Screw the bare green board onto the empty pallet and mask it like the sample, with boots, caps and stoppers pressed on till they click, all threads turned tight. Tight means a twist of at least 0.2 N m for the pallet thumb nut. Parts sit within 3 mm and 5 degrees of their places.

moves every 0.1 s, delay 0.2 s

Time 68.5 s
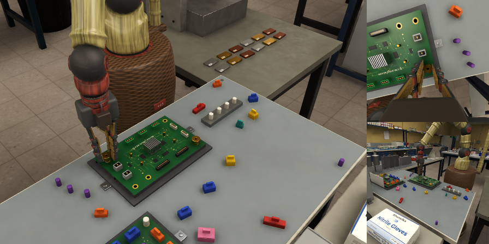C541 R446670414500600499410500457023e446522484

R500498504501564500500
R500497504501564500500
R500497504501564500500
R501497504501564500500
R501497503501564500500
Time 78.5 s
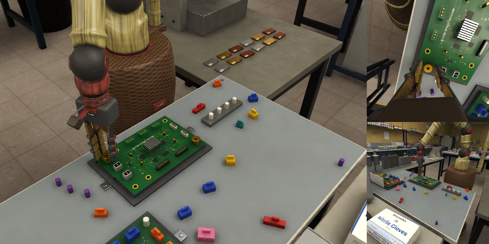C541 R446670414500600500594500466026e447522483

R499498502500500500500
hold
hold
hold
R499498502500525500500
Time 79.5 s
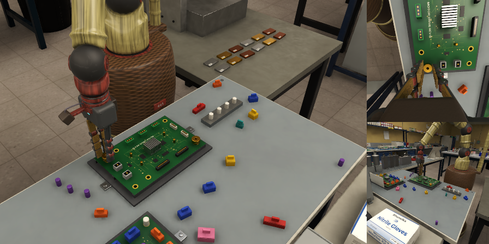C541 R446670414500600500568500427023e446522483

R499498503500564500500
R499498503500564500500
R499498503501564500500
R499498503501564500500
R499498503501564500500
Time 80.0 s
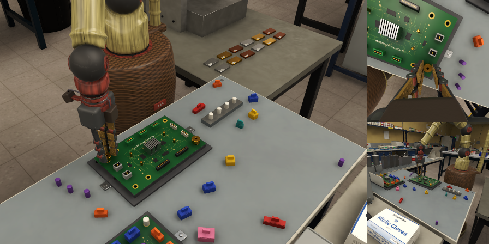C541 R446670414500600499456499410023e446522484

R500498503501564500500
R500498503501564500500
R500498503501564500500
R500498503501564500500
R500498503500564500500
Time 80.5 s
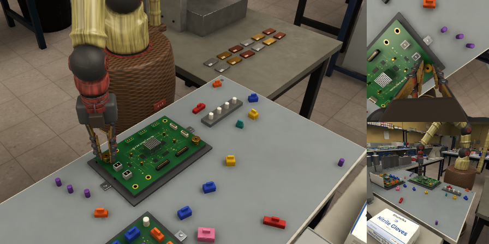C541 R446670414500600499400500499023e447522484

R500498503500564500500
R500498503500564500500
R501498503500564500500
R501498503500564500500
R501498502500564500500
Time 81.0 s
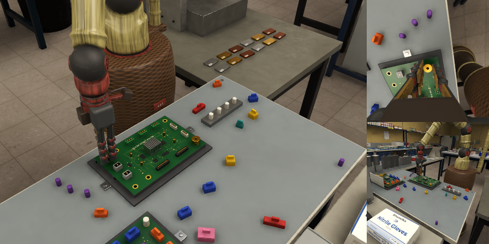C541 R446670414500600500454500589023e447522483

R501498502500564500500
R500498502500564500500
R500497502500564500510
R500497502500564500508
R500497502500556500500
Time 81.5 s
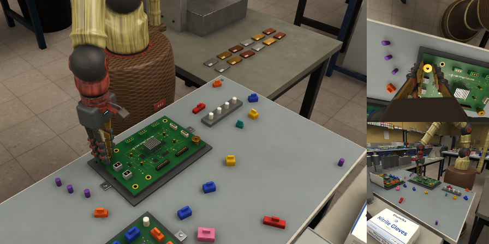C541 R446670414500600500558500581023e447522483

R500497502500516500500
R500497502500472500500
R500498501500446500500
R500499501500440500500
R500499501500439500500
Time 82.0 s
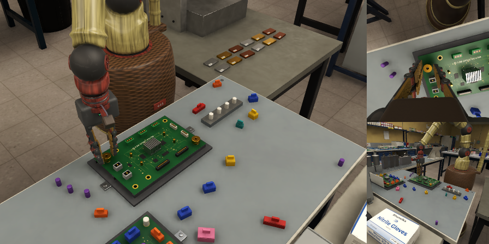C541 R446670414500600500579500562031e447522484

R500498501500440499500
R500498501500440499500
R500498501500440500500
R500498502500440500500
R500498502500440500500
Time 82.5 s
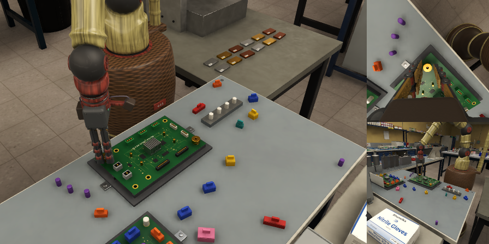C541 R446670414500600500496500600031e446522483

R500498501500440500500
R500499501500440500500
R500499501500441499500
R500499502500441499500
R500498501499440500500
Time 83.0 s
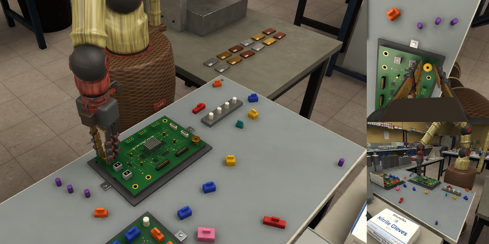C541 R446670414500600500407500536031e447522483

R500498501499440500500
R500498501500440500500
R499498502500440500500
R500498501500440500500
R500498502500440500500
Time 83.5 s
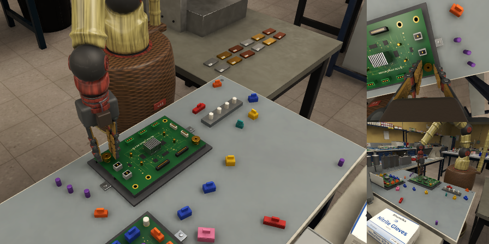C541 R446670414500600500422500438031e447522483

R500498501500440500500
R500498502500440500469
R500499501499440500500
R500499501499444500500
R500498502500464500500
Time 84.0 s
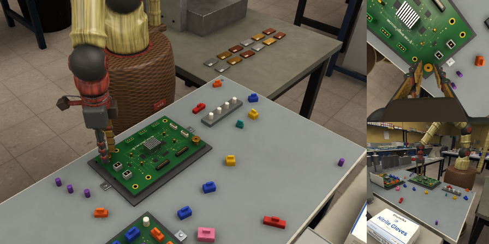C541 R446670414500600500504500400031e447522483

R500498502500485500500
R500498501
hold
hold
hold
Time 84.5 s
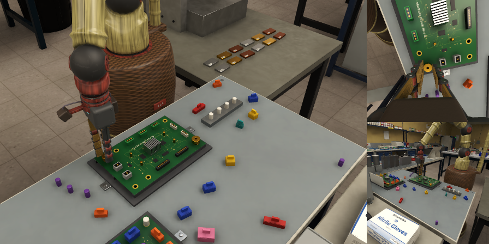C541 R446670414500600500555500417023e447522484

hold
R500498503500524500500
R500498503500547500500
R500498503500560500500
R500498503500561500500
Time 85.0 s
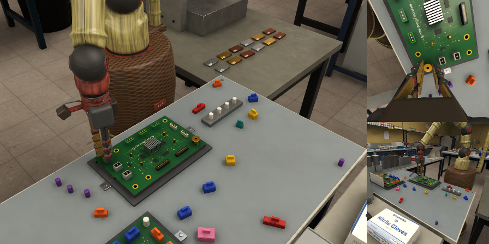C541 R446670414500600499538500407023e447522484

R500498503500561500500
R500498503500561500500
R500498503500561500500
R500498503500561500500
R500498503500561500500
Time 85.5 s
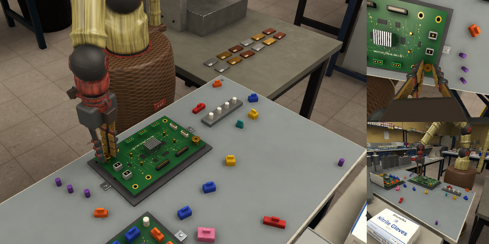C541 R446670414500600500439500421023e447522484

R500498503500561500500
R500498503500561500500
R500498503500561500500
R500498503500561500500
R500498502500561500500
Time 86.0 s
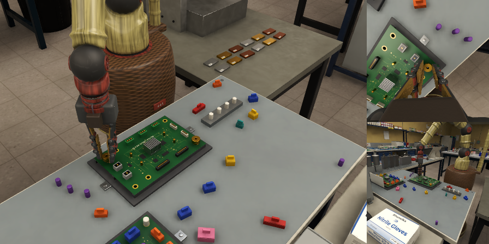C541 R446670414500600500400500502023e447522484

R500498502500561500500
R500498502500562500500
R500498502500561500500
R500498502500561500500
R500498501500493500500
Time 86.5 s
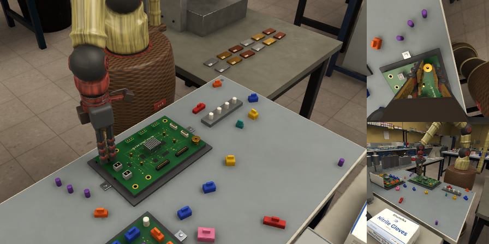C541 R446670414500600500462500592023e447522484

hold
hold
hold
hold
R500498502500504500500
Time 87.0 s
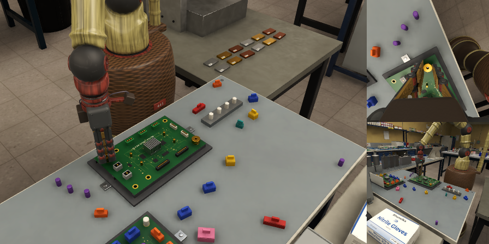C541 R446670414500600500466500594023e447522483

R500498502500510500500
R500498501500514500500
R500498501500515500500
R500498501499516500500
R500498501499515500500
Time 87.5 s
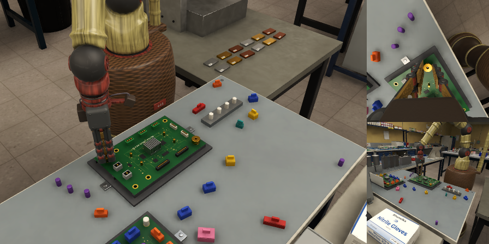C541 R446670414500600500476500597023e447522483

R499498501500510500500
R499498501500505500500
hold
hold
R499498501500505500500
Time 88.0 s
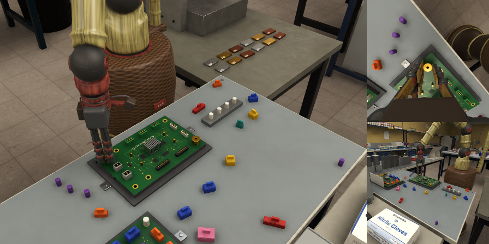C541 R446670414500600500494500600023e446522483

R499498501500509500500
R499498501500508501500
hold
hold
hold
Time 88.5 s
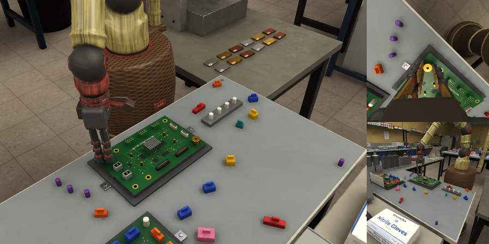C541 R446670414500600500502500600023e446522483

R500498501499506500500
R500498501499510500500
R500498501500508500500
hold
hold
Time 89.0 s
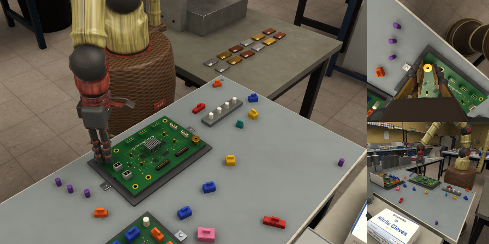C541 R446670414500600500510501599023e447522484

R500498501500501500510
hold
hold
hold
R500499502
hold
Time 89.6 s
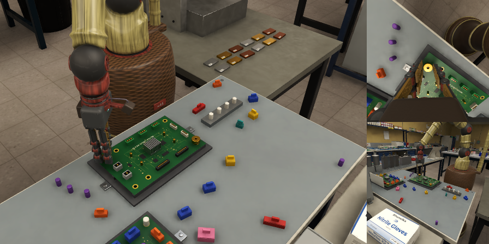C541 R446670414500600500511500599032e447522483

R500498502
R501492503
R503485505
R511479512500497500497
R520477521500493500497
R531481532500487500500
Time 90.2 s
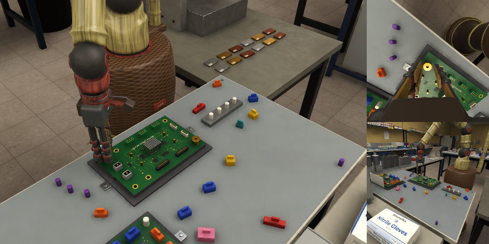C541 R446668414500600500512500599033e447521485

R539486540500483500500
R544493545500482500500
R545497545501481499500
R544500545501481499500
R544499545501481499500
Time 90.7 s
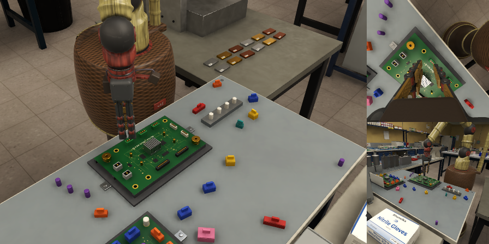C541 R462660430499600499490501599030e453513501

R545499546501481499500
R545499546501481499500
R545499545501481499500
R545499545501481499500
R545501545501481499500
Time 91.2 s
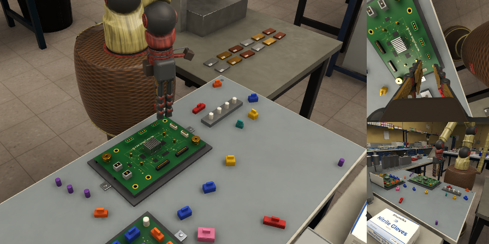C541 R485660453499600499458501591030e459510514

R543504544501482499500
R537510538501484499500
R529515530502488498500
R518516519502493498500
R509514509501497499500
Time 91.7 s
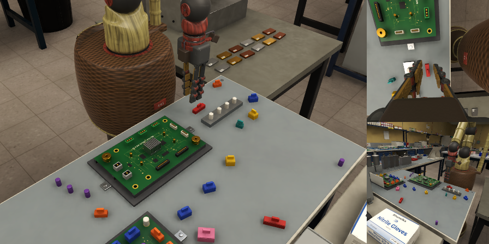C541 R507662475498600498432500573030e465510521

R503508503
hold
hold
hold
hold
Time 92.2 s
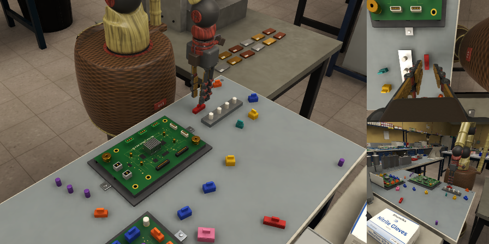C541 R513668480499600499427500568030e470512519

hold
R498499499
hold
hold
hold
R499504498
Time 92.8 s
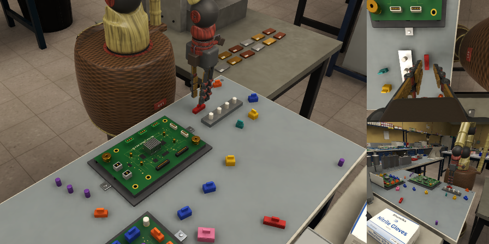C541 R512668480500600499427500568030e470512519

R499509497
R499515498
R499518499500499499477
R499517500
R499511500500500499470
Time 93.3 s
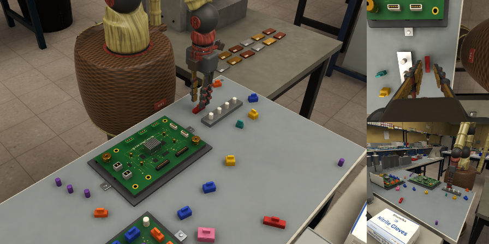C541 R512672479499600500427500568030e473514516

R499505500
hold
R498499500500500500500
hold
hold
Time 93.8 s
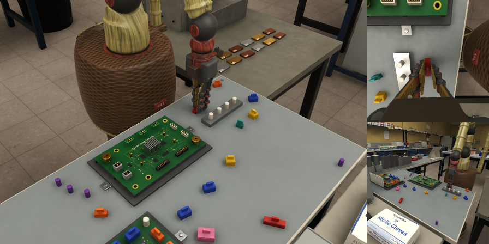C541 R513678479500600500427500568015e476517513

hold
hold
R499497500
R499492500
R499484500
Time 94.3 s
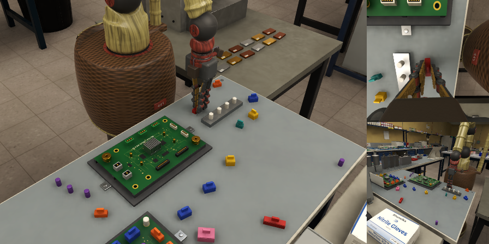C541 R512678479500600500427500568014e476517513

R498472496
R496462490
R492461476
R489468463
R486481450500501501500
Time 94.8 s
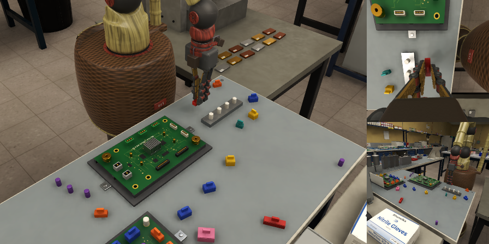C541 R512666476501600500427501568014e470512518

R484491442
R482498439500501501500
R482499438499501500500
R482502439499501500500
R482505441
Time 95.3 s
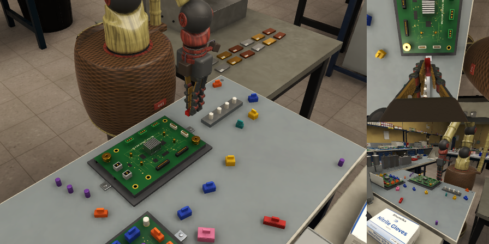C541 R505659450500600501428499569014e467512510

R485512449499501501500
R488517460
R493518476
R496514488
R498508497
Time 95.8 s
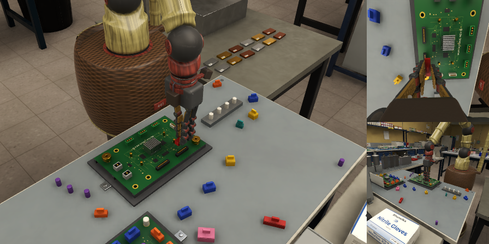C541 R498664424500600501429499570014e469519492

hold
hold
hold
hold
hold
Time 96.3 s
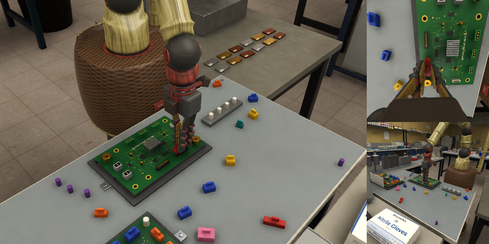C541 R497668422500600500429500570014e469522488

hold
R501498502
hold
R500499502
hold
hold
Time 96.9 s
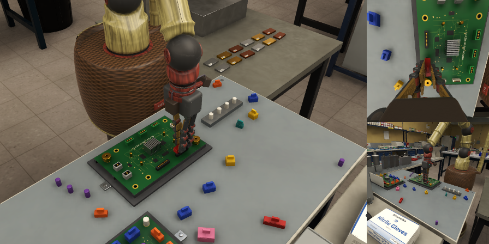C541 R498668422500600500429500570014e470522488

R500498501
R500499501
R500501500
R500503500
R500503500
R500503501
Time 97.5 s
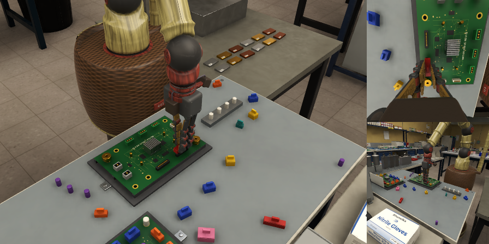C541 R498668422500600500429500570014e470522488

R500503502
R499504502
R499504501
R499504501500501500500
R499504502
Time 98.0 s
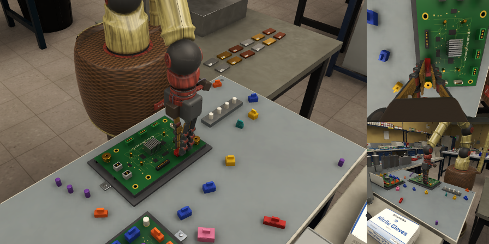C541 R498671422500600500429500570014e470523486

R500504502
R500507502
R500509502
R499511502
R499512502
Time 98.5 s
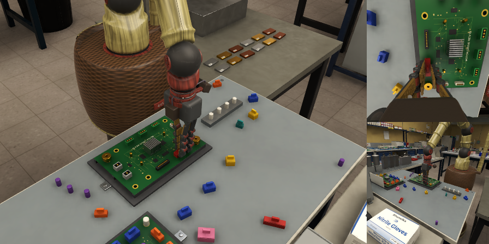C541 R498672422500600500429500571014e471524486

hold
hold
R499505502
R499500502500500500510
R499499502
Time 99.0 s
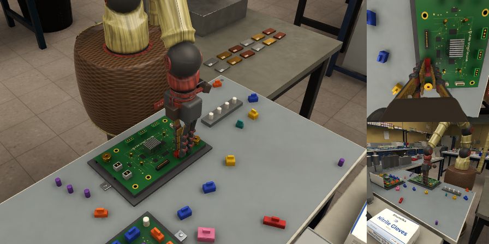C541 R498672422500600500429500571014e471525485

hold
R499498502
hold
hold
R500497501
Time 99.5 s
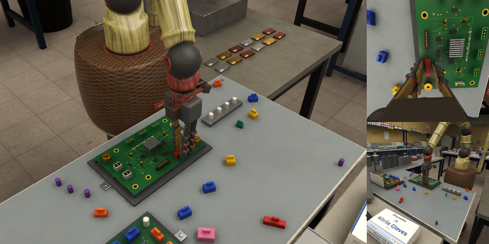C541 R498672422500600500429500571024e471524486

R500492501
R502484503500500500510
R508476510500501500500
R516472520500504500500
R527476532500507500500
